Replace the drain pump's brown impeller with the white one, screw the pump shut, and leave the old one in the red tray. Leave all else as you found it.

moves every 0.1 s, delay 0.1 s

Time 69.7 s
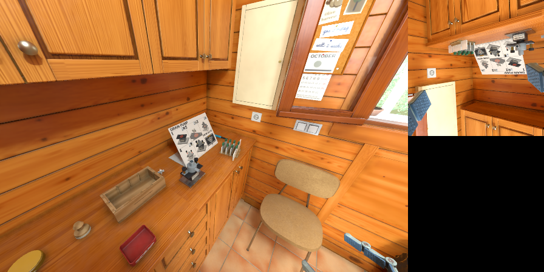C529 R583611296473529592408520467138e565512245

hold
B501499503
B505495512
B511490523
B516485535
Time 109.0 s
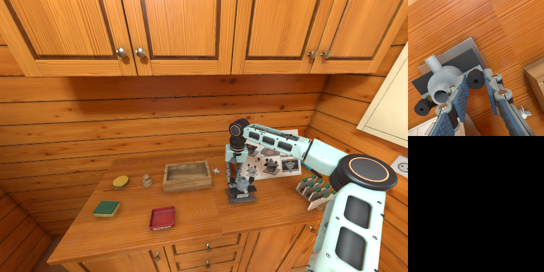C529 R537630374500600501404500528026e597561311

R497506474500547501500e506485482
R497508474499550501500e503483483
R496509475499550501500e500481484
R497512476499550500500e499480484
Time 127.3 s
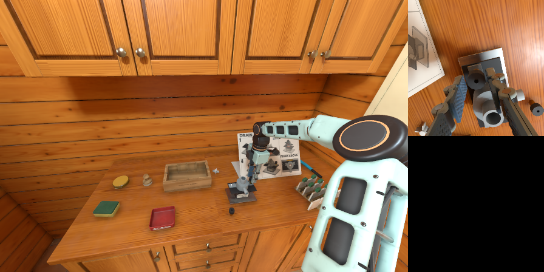C529 R564634385500600501498501400033e577533303

R500500501500555500500e485492501
R500500500500551500500
R500501500500533500500
hold
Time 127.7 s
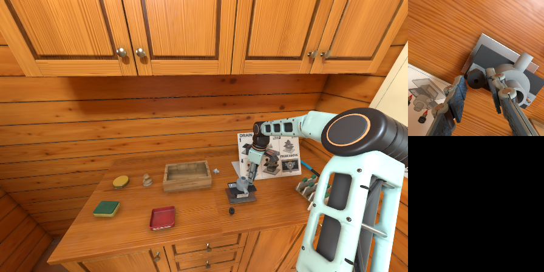C529 R564634385500600500427500431033e571530304

hold
R500501500500499500467
hold
hold
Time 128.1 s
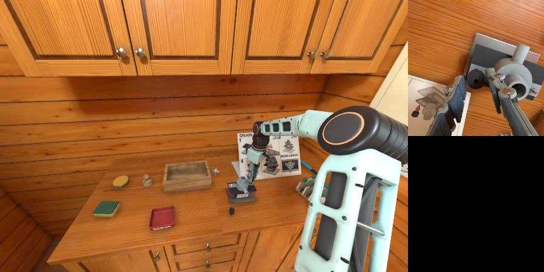C529 R564634385500600500427500432028e571530304

hold
hold
hold
R500500500500496500500
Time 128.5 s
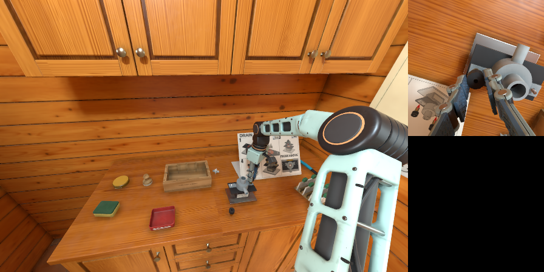C529 R564634385500600500427500432025e571530304

R500500500500477500500
R500500500500457500500e514506498
R500500500500448500500
R500500500500446500500e517509498
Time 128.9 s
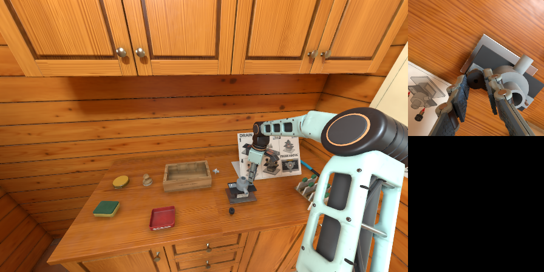C529 R564634384500600500462500407025e575532303

R501500501500445500500
R501500501500445500500e517511499
R501500501500445500500
R501500501500445500500e517512499
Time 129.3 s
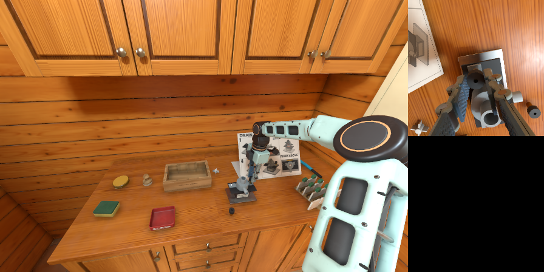C529 R564634384500600500551500414025e582536303

R500500501500446500500
R500500501500446500500e516514500
R500500501500445500500
R500500502500445500500e515515501
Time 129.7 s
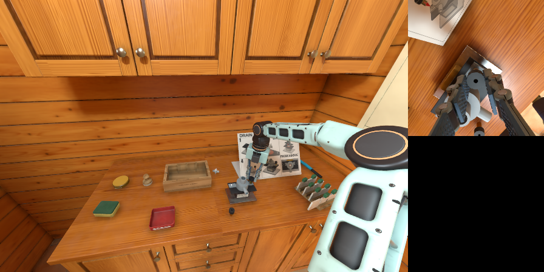C529 R564634384500600500598500478025e589541302

R500500502501445500500
R500500502501445500500e514516501
R500500501501445500500
R499500501501445500500e512516502
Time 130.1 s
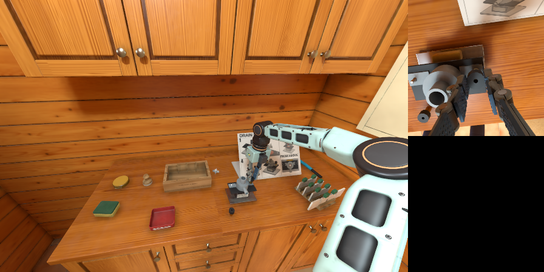C529 R565634384499600500588500548025e595548303

R499500501501445499500
R499500501501445500500e510516502
R499500501500444500500
R499500501501444500500e510516502
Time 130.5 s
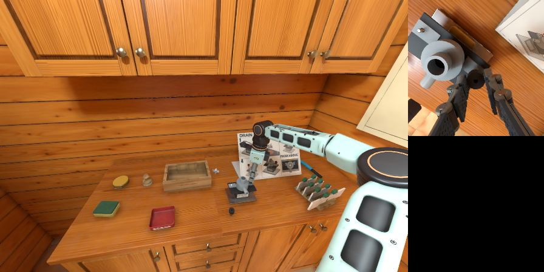C529 R565633384500600500515500599025e599554304

R499500501501445500500
R499500500500446500500e508515502
R499500500500445500500
R499499500500445500500e507515501
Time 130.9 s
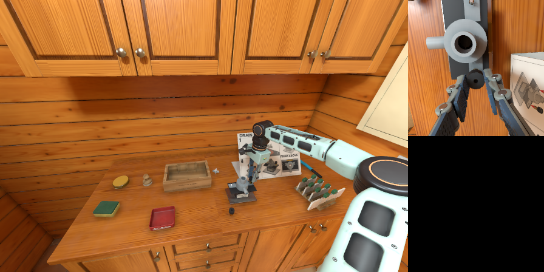C529 R565634384500600500438500578025e602561305

R499499500500444500500
R499499500500449500514e505513501
R499499500500468500507
R500500500
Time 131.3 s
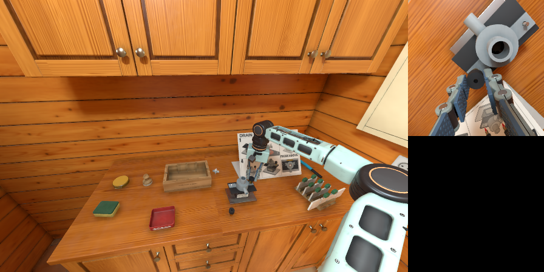C529 R564633385500600501403500523031e604566306

hold
R501501499500500500500
hold
R500500500
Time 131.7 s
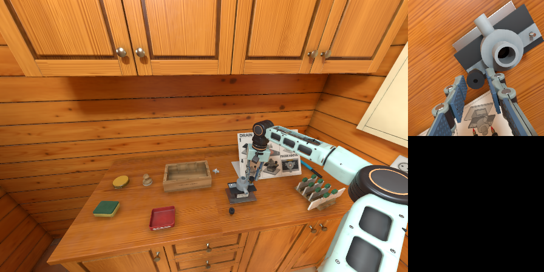C529 R565633385500600501402500519032e604566305

hold
hold
R500500500500523500500
R500500500500546500500e497490498
R499500500500554500500
